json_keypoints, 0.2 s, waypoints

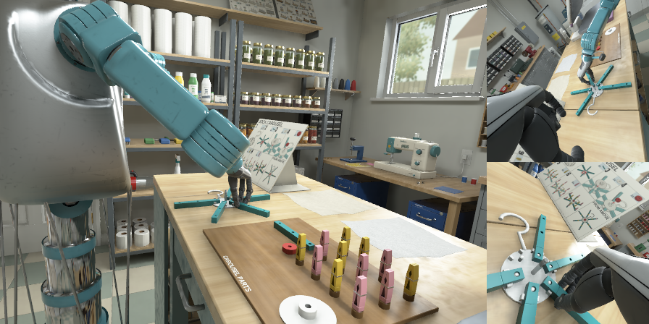R 449 -172 23, 4 0 -100, 96 26 4, 11, tips 13 33 126, 22 59 127, 3 59 128. L 382 172 276, 0 0 -100, -49 87 0, 36, tips 15 -12 112, 15 -82 113, 6 -44 74. Base. Camera -95 -855 316, 62 76 -19, 78 -62 5
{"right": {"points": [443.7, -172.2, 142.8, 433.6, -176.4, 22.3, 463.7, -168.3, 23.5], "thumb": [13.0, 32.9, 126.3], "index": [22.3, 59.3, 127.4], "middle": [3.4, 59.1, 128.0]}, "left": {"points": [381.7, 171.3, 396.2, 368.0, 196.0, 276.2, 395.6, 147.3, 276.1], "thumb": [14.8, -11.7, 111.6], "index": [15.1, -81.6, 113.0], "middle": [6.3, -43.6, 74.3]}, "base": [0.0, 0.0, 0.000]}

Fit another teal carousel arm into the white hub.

{"right": {"points": [443.5, -172.2, 141.8, 433.9, -176.4, 21.3, 462.8, -168.5, 22.5], "thumb": [14.0, 32.9, 126.3], "index": [22.3, 60.3, 127.5], "middle": [3.4, 60.1, 128.0]}, "left": {"points": [381.8, 171.3, 396.2, 368.1, 196.0, 276.3, 395.6, 147.3, 276.2], "thumb": [14.5, -11.3, 112.1], "index": [14.9, -81.7, 113.3], "middle": [6.3, -43.7, 74.7]}, "base": [-0.2, -0.1, 0.000]}
